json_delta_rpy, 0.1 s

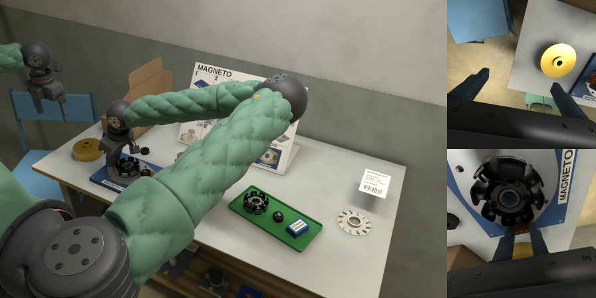R 597 197 44, 1 34 -94, -100 4 0, 27. L 603 436 150, 0 0 -100, 0 -100 0, 110. Base. Camera -133 -546 818, 73 34 -59, 43 -90 2

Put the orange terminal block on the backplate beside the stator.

{"right": {"grip": 0.38}}
